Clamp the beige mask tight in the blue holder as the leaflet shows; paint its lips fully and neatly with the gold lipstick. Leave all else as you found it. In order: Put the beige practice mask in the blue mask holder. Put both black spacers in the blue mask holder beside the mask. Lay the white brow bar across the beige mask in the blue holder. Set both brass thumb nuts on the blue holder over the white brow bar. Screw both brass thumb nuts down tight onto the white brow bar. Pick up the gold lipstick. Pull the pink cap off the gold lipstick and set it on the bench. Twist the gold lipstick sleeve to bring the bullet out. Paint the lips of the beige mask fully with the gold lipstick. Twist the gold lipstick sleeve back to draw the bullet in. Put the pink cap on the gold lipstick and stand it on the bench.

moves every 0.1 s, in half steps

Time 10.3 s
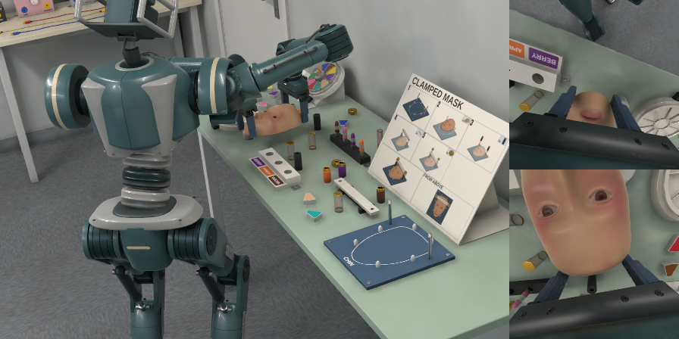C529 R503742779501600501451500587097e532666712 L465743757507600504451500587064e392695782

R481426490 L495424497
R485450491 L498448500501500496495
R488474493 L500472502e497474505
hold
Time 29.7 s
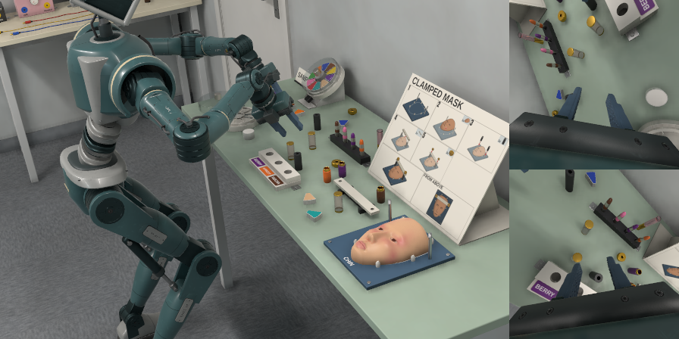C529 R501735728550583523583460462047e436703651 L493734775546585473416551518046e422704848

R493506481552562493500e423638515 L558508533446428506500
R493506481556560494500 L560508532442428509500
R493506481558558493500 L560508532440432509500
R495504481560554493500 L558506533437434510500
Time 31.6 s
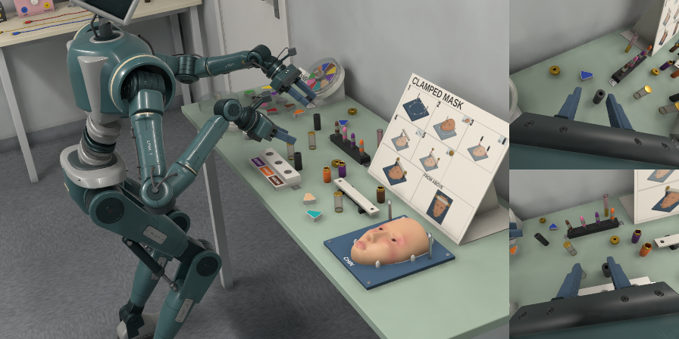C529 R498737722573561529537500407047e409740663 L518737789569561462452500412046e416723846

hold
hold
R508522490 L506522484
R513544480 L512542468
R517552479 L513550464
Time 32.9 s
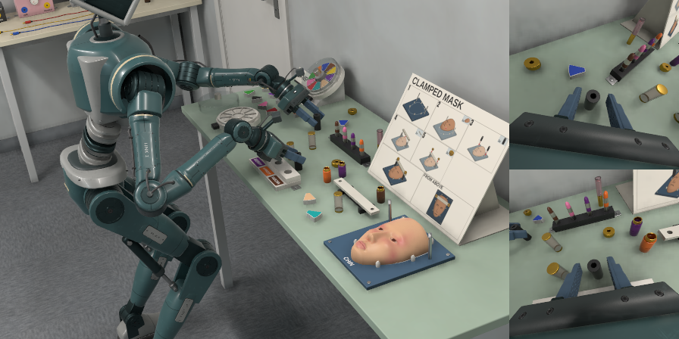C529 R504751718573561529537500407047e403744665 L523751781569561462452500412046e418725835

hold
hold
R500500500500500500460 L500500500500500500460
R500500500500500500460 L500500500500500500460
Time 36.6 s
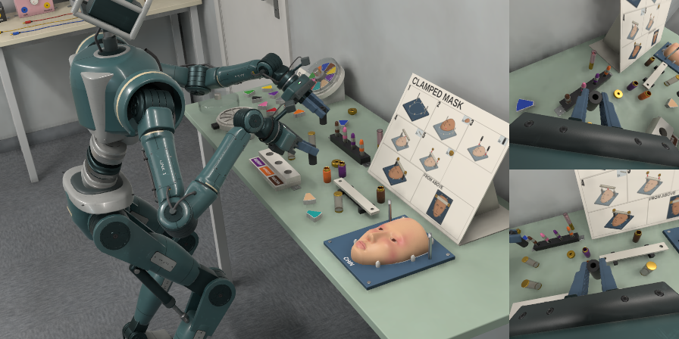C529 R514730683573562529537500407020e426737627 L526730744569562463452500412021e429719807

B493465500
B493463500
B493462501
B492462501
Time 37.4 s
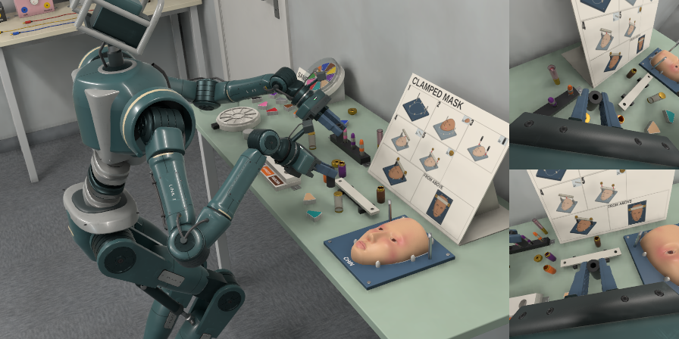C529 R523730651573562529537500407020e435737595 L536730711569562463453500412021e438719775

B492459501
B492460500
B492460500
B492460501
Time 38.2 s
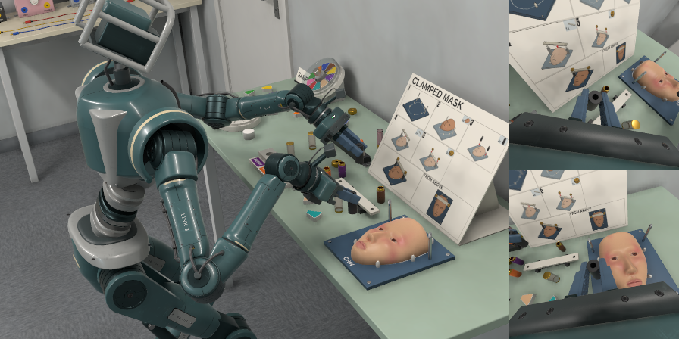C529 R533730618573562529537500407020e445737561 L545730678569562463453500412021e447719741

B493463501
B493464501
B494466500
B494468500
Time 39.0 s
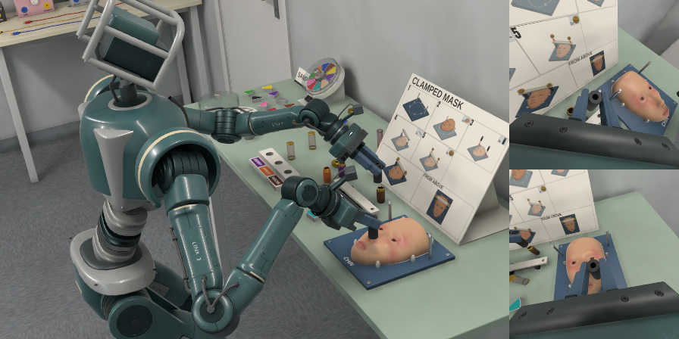C529 R541730591573562529538500407020e453737534 L553730651569562463453500412021e455719713

B495476500
B495478501
B496480500
B497482500
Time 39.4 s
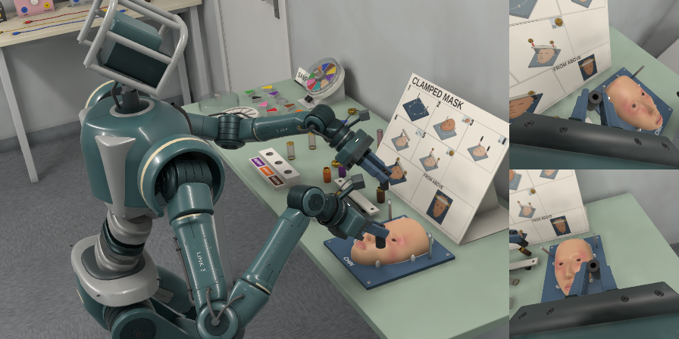C529 R544730582573562529538500407020e456737524 L556730642569562463453500412021e458719704

B497485500
B497487500
B498489500
B499491500
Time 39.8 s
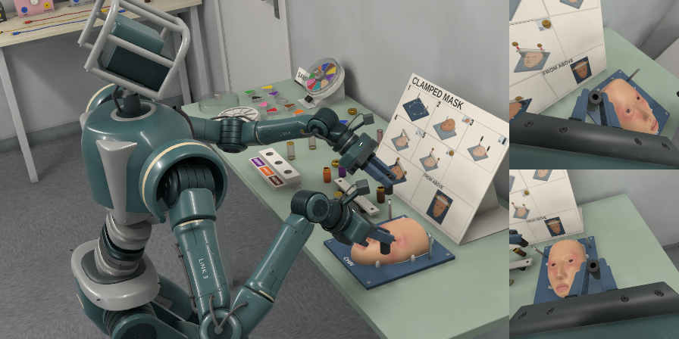C529 R545730576573562529538500407020e458737518 L557730637569562463453500412021e459719698

B499493500
B499495500
hold
hold
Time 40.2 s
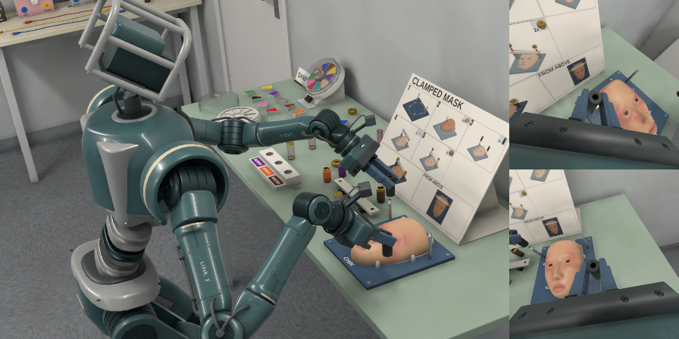C529 R546730575573562529538500407020e458737516 L558730635569562463453500412021e460719696

hold
R520500505495474505500 L486494503500520502500
R539498509490446511500 L474486505503542503500
R548494508492434510500 L469482508500552502500
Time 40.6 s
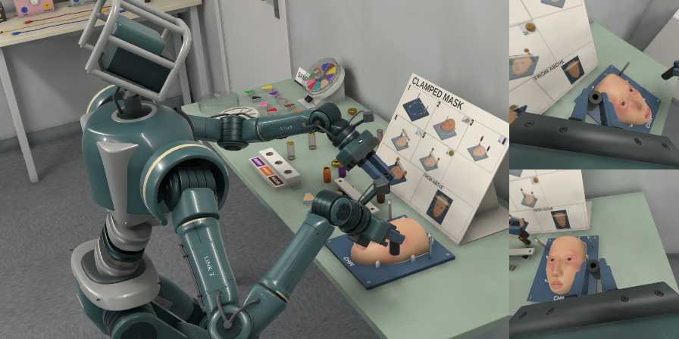C529 R551729576560567544560498420020e463731513 L554728636560563451437500423021e460718699

R548492508496434507500 L469484508498550500500
R546492509499434504500e569442497 L471492507498546499500
R542492510500436502500e571440504 L474502505498542499500
R535492508502446500500 L484508504498526499500
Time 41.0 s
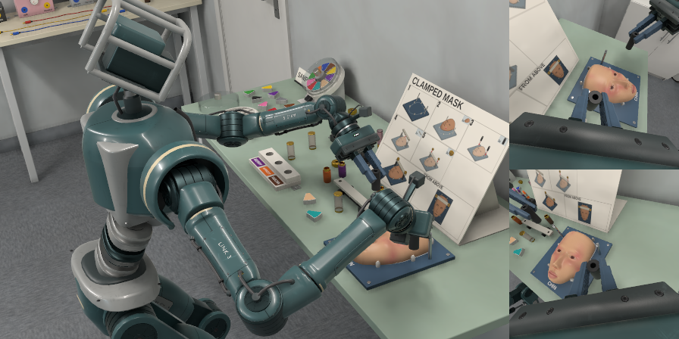C529 R561727578531568566590501457020e478718512 L548727637542561433415500447021e459716702

R528492505504456499500 L494506501
R524494506506462499500e548466519 L498508500
R526496504506462499500e554484532
R530502503507458496500e564512556
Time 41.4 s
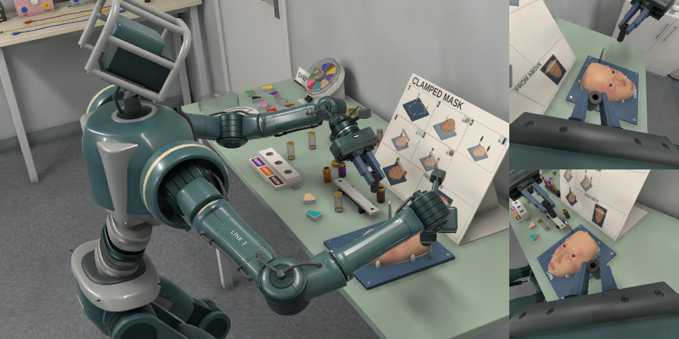C529 R566726578510565576599501486020e489710516 L548728637541561432414500448021e459717702

R529506507507458496500
R518508508506474499500
R505508505502492500500
R500506500
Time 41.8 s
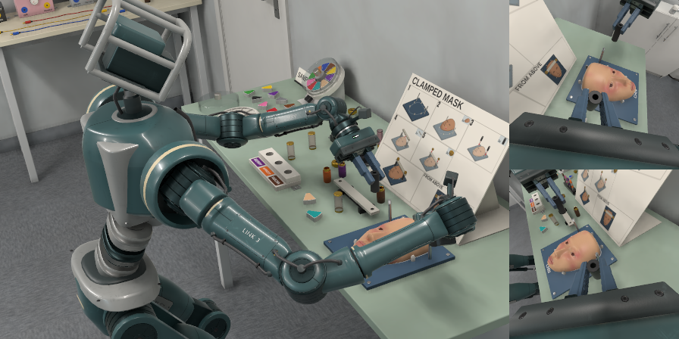C529 R569727579498561579600500502020e499714526 L548728637541561432414500448021e459717702

hold
hold
hold
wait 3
R502500516499500504500 L511502493499500504500
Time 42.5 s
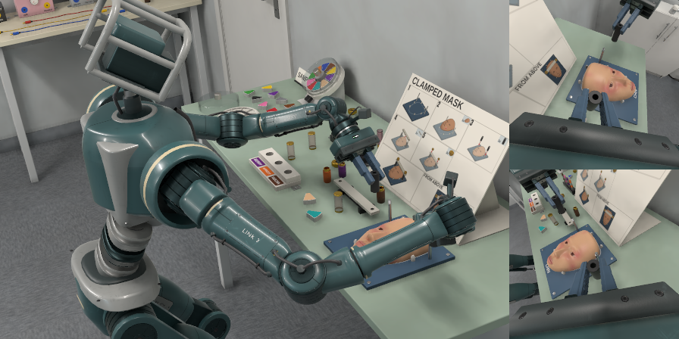C529 R569727579499562579600500501020e498714526 L548728637541561432414499448021e459717702

R506500533501500510500 L521502486496500509500
R510498541501500512500 L529502482495500512500
R510498539501500512500 L529502484494500510500
R507496537501500512500 L527500485494500510500
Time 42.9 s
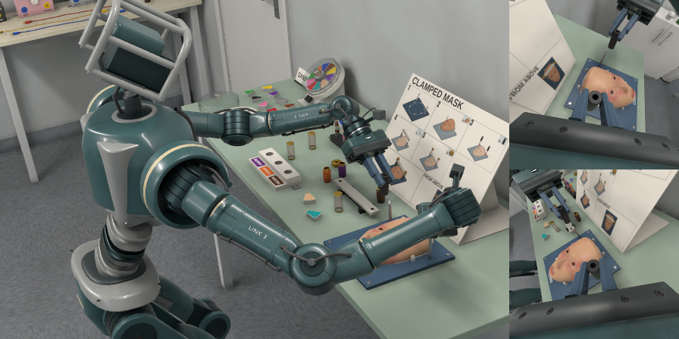C529 R571727588493560579600510502020e503714533 L554728634535561429415490449021e463712694

R507498537501500512500 L525504485495498512500
R506506525499500513500 L518508489495498512500
R503512514499500513500 L509512496494500510500
R501512506 L503512497
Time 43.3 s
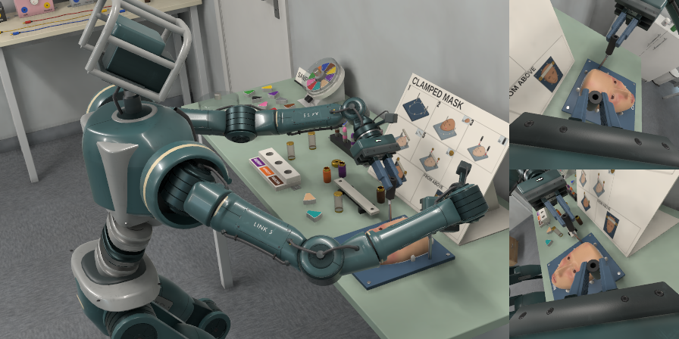C529 R572729593487559579598519502020e507714539 L557730632531561427416481449021e467706686

R499510504 L501510496
R496508501500500500500 L499508496
R494504501 L495506497
R494504500 L493508496
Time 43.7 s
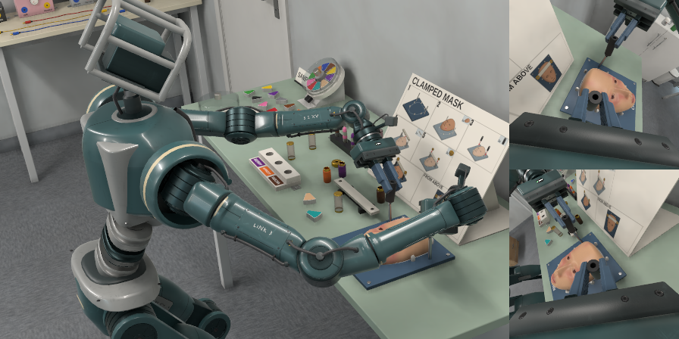C529 R572730593487559579598519502020e507715539 L557732631531561427416482449021e466706685

R492504500 L495504497
R491506498500500492500 L493504498504500493500
R489508499499498482500 L493506496510500483500
R491510498500498477500 L495508495512500481500
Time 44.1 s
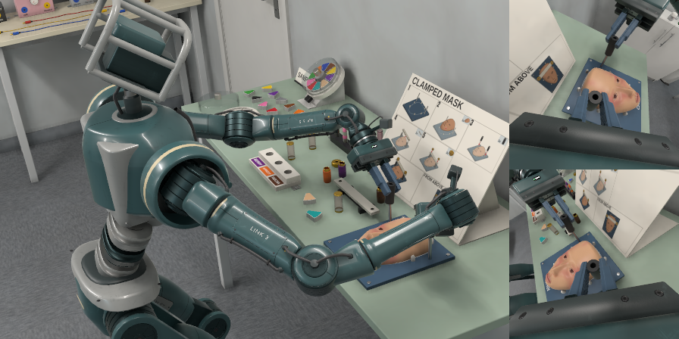C529 R571731593494560580600508501020e504717535 L556733630537562430415492448021e465711689

R494512500501498479500 L497510497512502481500
R496508499501500487500 L498506499507502488500
R500504498499500496500
R500504500
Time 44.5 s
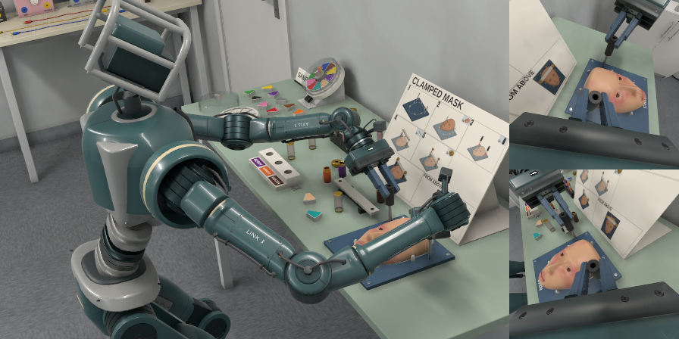C529 R570732593499560580600500502020e501718531 L556734630541562433414500448021e463714692

hold
R500506500 L500508502
R500518500 L500518500
R498532500 L500534500
R498552500 L500554500
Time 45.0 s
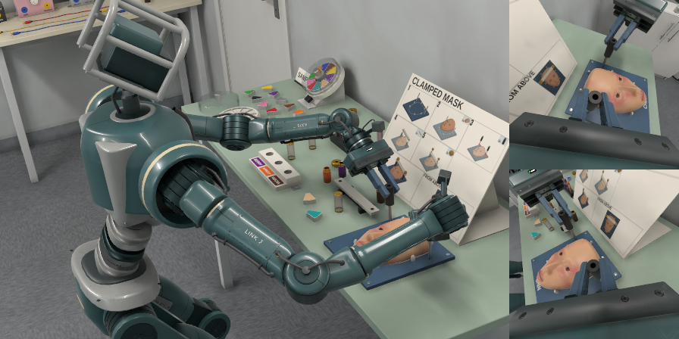C529 R570735593500560580600499501020e500719531 L556734630542560432414501448021e463714692

R499564502 L500574500
R498552500 L500578500
R498536500 L499534496
R498526499 L500524498
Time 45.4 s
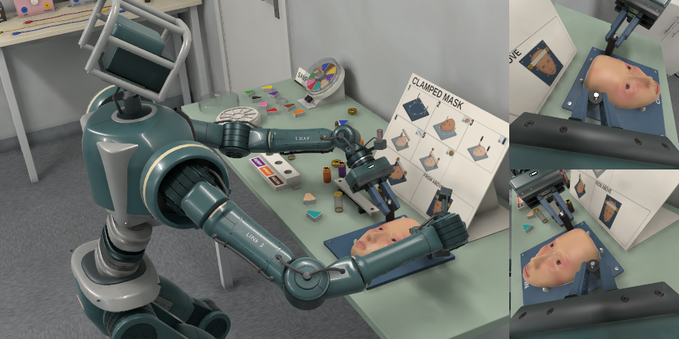C529 R571745593499560580600500501020e499722532 L556747630541562433415500448021e462719690

R496522501 L500520498
hold
hold
hold
R496504501500498500511 L500500498500500500510
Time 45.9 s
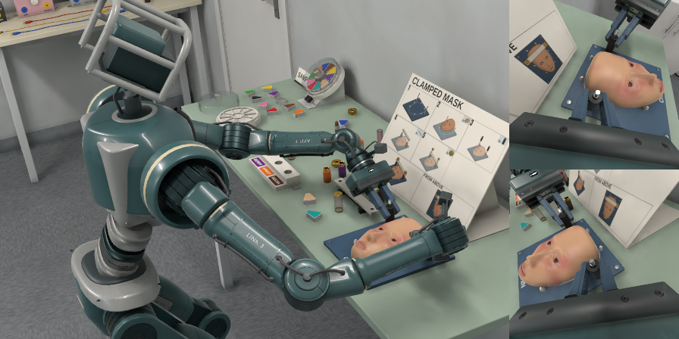C529 R571747593499560580600500501020e499723532 L556749630541562433415500448021e461719689

hold
hold
hold
R503490495 L498488507
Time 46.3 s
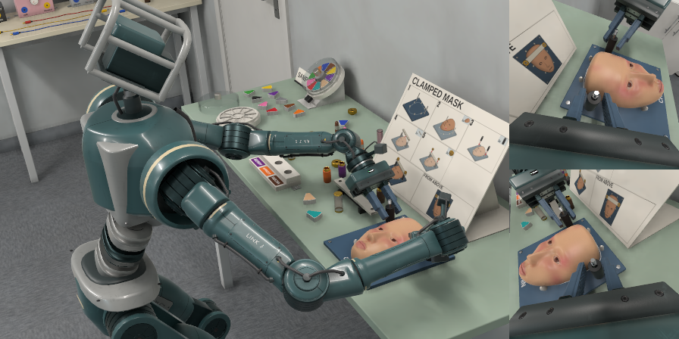C529 R570747593498560580600500502031e498723532 L556749630541562433415500448031e461719689

R503472487500502500500 L493464514e498498517
R503452481 L491438521
R503436479 L488422526
R502424477 L484422533
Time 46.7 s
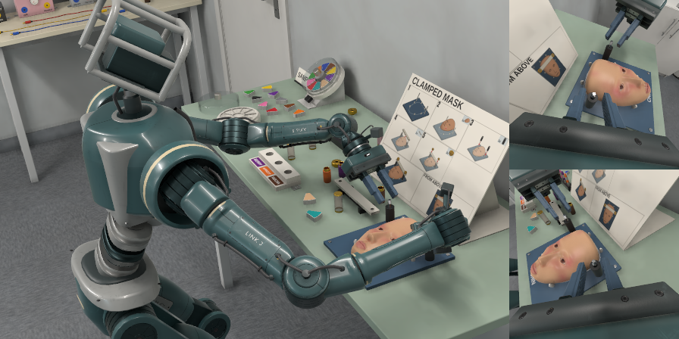C529 R571738589499560580600500501031e499719530 L554737634541562433415500448031e461717695

R502422477 L477436549500504500500
R501438481 L471464565500506500500
R501464489 L466494577500508502500
R501486496 L464512584500510502500
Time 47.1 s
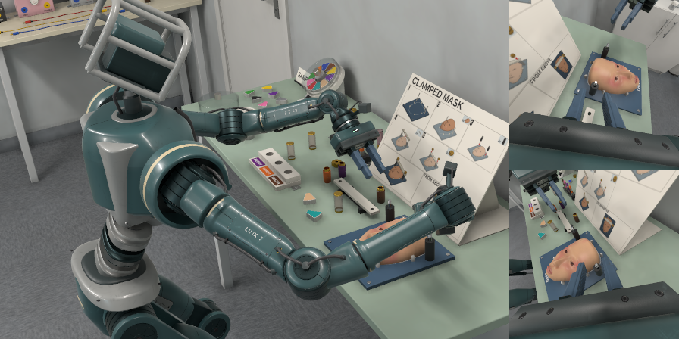C529 R571725586499560580600500501031e501714529 L547728647538562432413500451031e458716706

L462516586500512500500
L462516586500512500500
L464516584500510500500e467516539
L464516584500510500500
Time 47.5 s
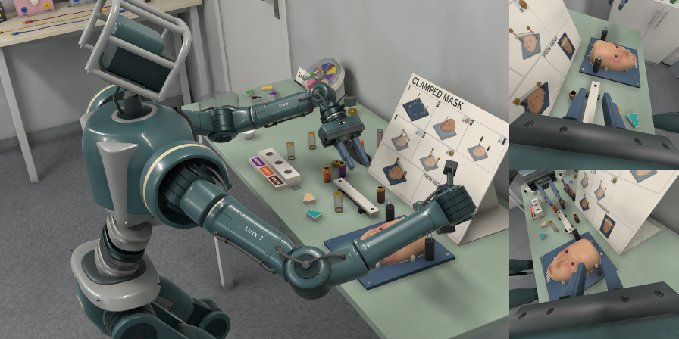C529 R571724585499560580600500501031e501713529 L539731666533562429409501458031e450719717

L464516584499510502500
L470512570500508502500
L483508537500504500500
L495504514500502500500
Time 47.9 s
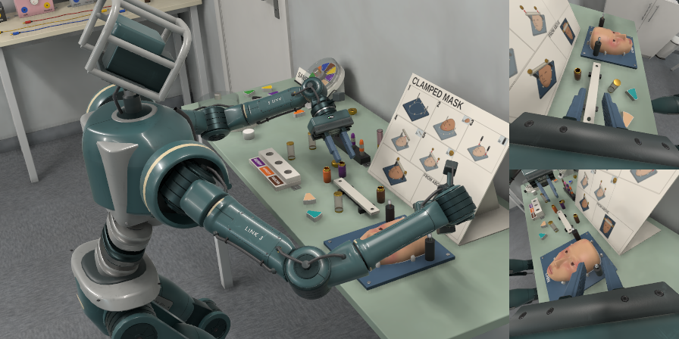C529 R571724585499560580600500501031e501713529 L533733680529562427407500463031e444720723

hold
L500500500
hold
hold
hold
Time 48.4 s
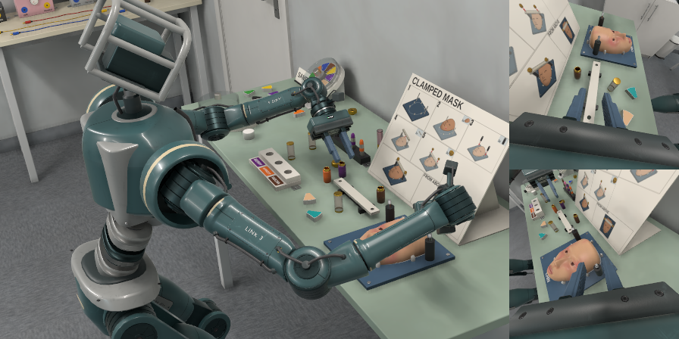C529 R571724585499560580600500501031e501713529 L533734680528562427407500464031e445720723

L508524475500500500511
L516548448
L519560435500498500500
L518558440
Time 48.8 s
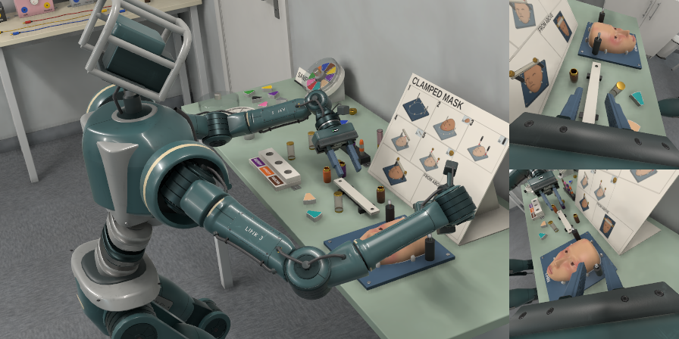C529 R571724585499560580600500501031e501713529 L535740673528562427407500464042e446724718

L516552448
L515544455
L512534466
L508526475
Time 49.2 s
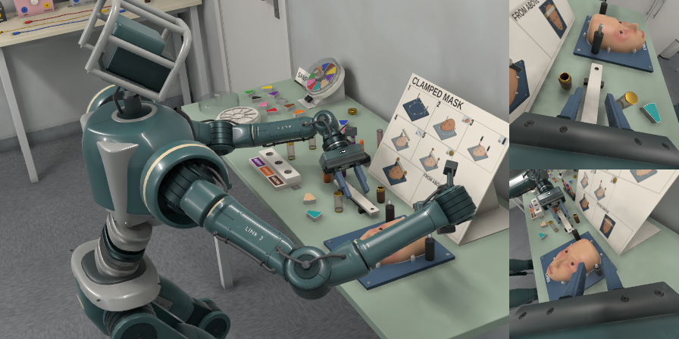C529 R571724585499560580600500501031e501713529 L539752662529562427407500463042e449727712

L505516486
L504510493
hold
hold
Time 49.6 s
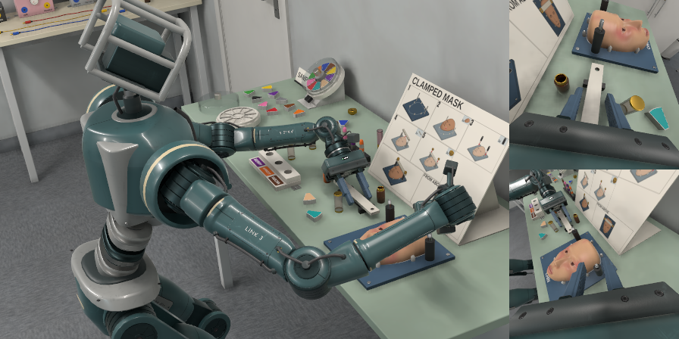C529 R571724585499560580600500501031e501713529 L540755660529562427407500463042e449728710

hold
L500500500500498500460
L500500500500498500460
L500500500500500500460
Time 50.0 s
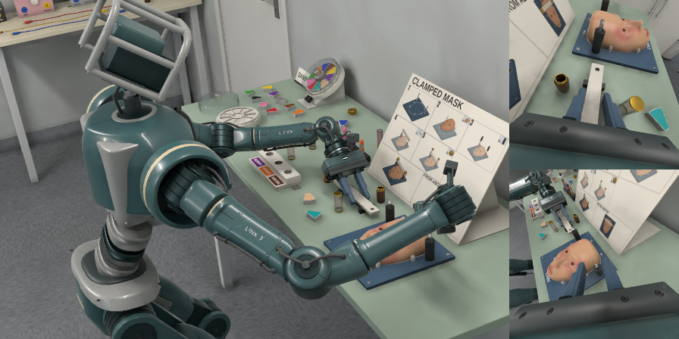C529 R571724585499560580600500501031e501713529 L540755660530562427407500462027e449728710

hold
hold
hold
L500486500
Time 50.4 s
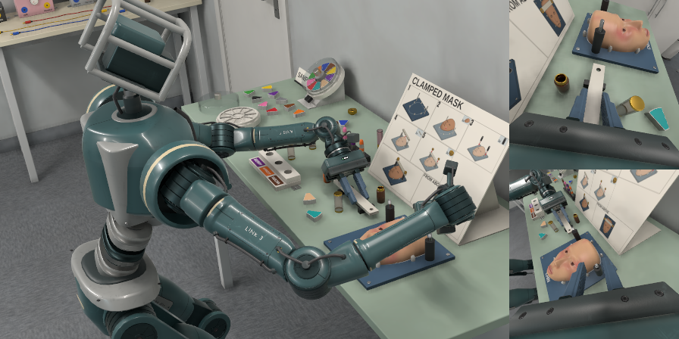C529 R571724585499560580600500501031e501713529 L540754660530562427407500462025e449728710

L500462500498500499500
L500438500
L500420500
L502412500e513470509
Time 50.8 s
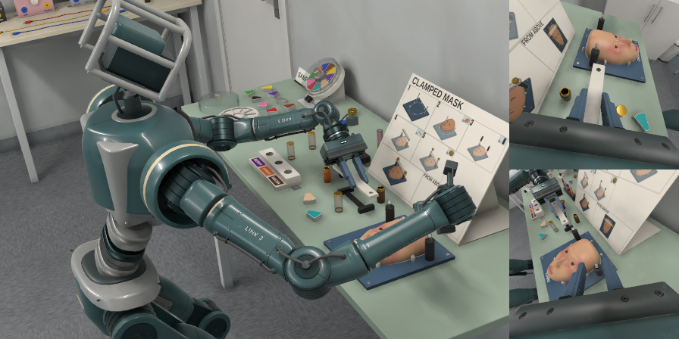C529 R571724585499560580600500501031e501713529 L540742660530561427407500462025e450724713

L500410500e514468507
L500430500
L500466500
hold
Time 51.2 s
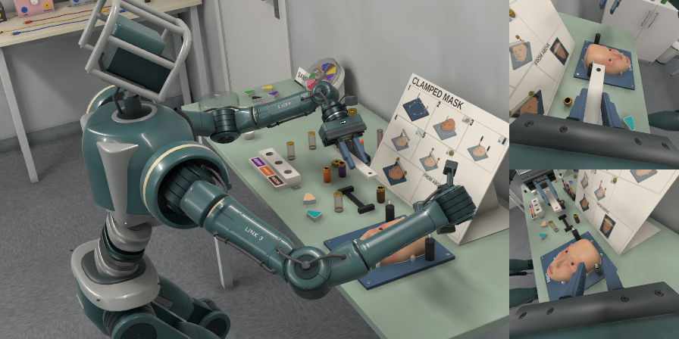C529 R571724585499560580600500501031e501713529 L540728659530561427407500463025e453718714

hold
L500500500500498500500
hold
hold
B501498495
